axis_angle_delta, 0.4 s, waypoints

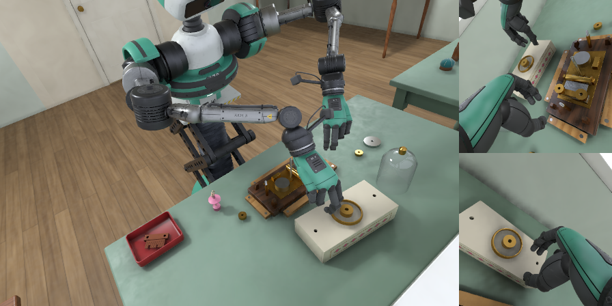R 680 -60 116, -1 -1 -100, 100 -10 -1, 41, tips 15 19 124, 23 75 125, 6 75 125, -10 40 66, -22 39 59. L 545 120 116, 1 0 -100, -76 65 -1, 30, tips 15 -25 124, 24 -69 126, 6 -69 125, -10 -39 64, -22 -39 59. Base. Camera 966 -426 674, -68 35 -64, 56 81 -16

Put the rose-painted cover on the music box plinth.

right position: 3.9 4.9 -0.7; rotation: 0.22 -0.23 -0.95 1.6; gripper: 4.1; thumb: 0.0 -0.1 0.0; index: 0.0 0.0 0.0; middle: 0.0 0.0 0.0; ring: 0.0 0.0 0.1; little: 0.1 0.0 0.0
left position: 0.1 7.3 2.0; rotation: 0.00 0.01 1.00 21.8; thumb: 0.0 0.0 0.0; index: 0.0 0.0 0.0; middle: 0.0 0.0 0.0; ring: 0.0 -0.1 0.2; little: 0.0 0.0 0.1
base: 0.0 0.0 0.0
